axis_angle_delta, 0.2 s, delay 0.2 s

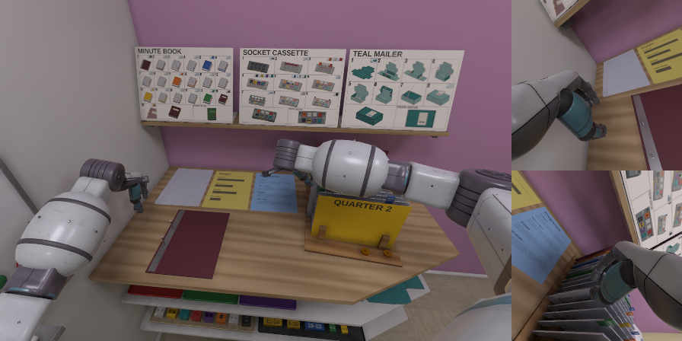R 682 -539 212, -16 -50 -85, 83 -53 16, 15, tips 22 40 153, 34 75 155, 9 75 154. L 896 65 157, 6 -2 -100, -98 20 -6, 52, tips 21 -22 153, 30 -94 154, 6 -95 154. Base. Head -26 34. Camera 126 -39 734, 75 -36 -56, -44 -90 0

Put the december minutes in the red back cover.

right position: -1.0 -1.3 -0.1; rotation: 0.39 0.72 -0.58 0.1; gripper: 1.5; thumb: 0.0 0.0 0.0; index: 0.0 0.0 0.0; middle: 0.0 0.0 0.0
left position: 0.0 0.0 0.0; rotation: 0.37 0.51 -0.78 0.1; gripper: 5.2; thumb: 0.0 0.0 0.0; index: 0.0 0.0 0.0; middle: 0.0 0.0 0.0
base: 0.0 0.0 0.0
